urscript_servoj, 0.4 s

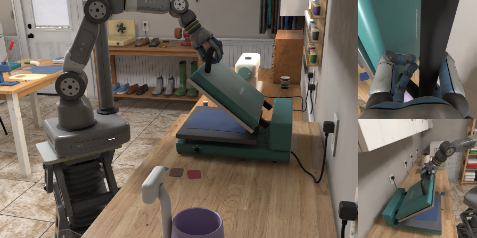R joints -68 18 80 -18 49 76, 261 460 331, 42 42 -80, 90 -10 42, 12, tips 0 -13 118, 13 0 117, 0 12 117, -8 0 117. Torso joints 306. Camera 1377 -312 605, -82 45 -34, 49 87 -3
servoj([-1.1913, 0.3141, 1.3890, -0.3134, 0.8600, 1.3243])
rq_move(231)
set_thumb([0.000, -0.013, 0.118])
set_index([0.013, 0.000, 0.117])
set_middle([0.000, 0.012, 0.117])
set_ring([-0.008, 0.000, 0.117])
set_torso([0.306])

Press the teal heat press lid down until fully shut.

servoj([-1.2091, 0.2691, 1.6041, -0.2121, 0.8915, 1.3095])
rq_move(184)
set_thumb([0.000, -0.022, 0.123])
set_index([0.028, 0.000, 0.126])
set_middle([0.000, 0.028, 0.126])
set_ring([-0.022, 0.000, 0.123])
